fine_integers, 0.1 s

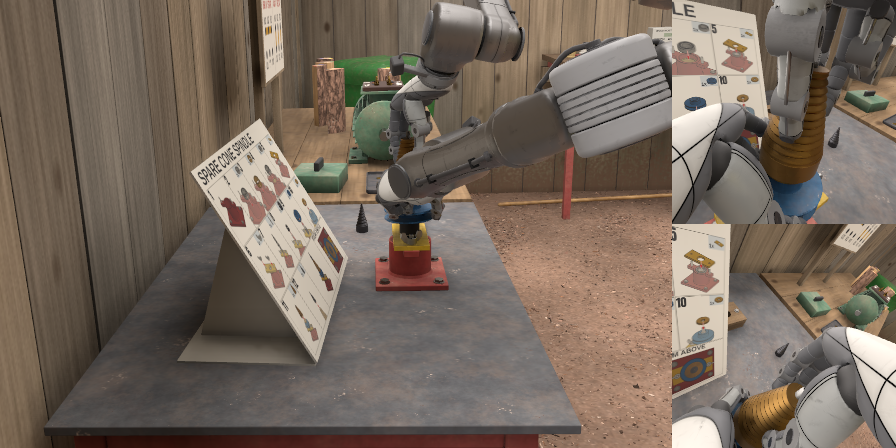R 614 -78 210, 0 0 -100, 39 -92 0, 38, tips 14 22 134, 26 76 136, 6 75 136, -12 46 60. L 608 -74 123, -22 -69 -70, -93 35 -6, 43, tips 12 -13 133, 26 -95 135, 7 -49 67, -11 -47 60. Base. Camera 665 1177 474, 6 -96 -29, -100 -5 -3
61422,-7837,20981,-30786,-6212,-34,3769,1388,2198,13402,2620,7643,13592,601,7529,13624,-1151,4627,6002,60751,-7368,12318,13630,-20214,6438,4297,1240,-1257,13341,2578,-9495,13476,694,-4853,6733,-1085,-4695,6021,0,0,0

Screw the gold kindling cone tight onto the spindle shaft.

61393,-7763,20893,-28573,-12966,117,4167,1288,1798,13402,2620,7843,13592,601,7829,13624,-1152,4606,6026,60883,-7414,12292,13698,-20155,6285,2754,454,-6232,11729,2168,-3741,11685,696,-4856,6725,-1085,-4701,6021,1,2,5
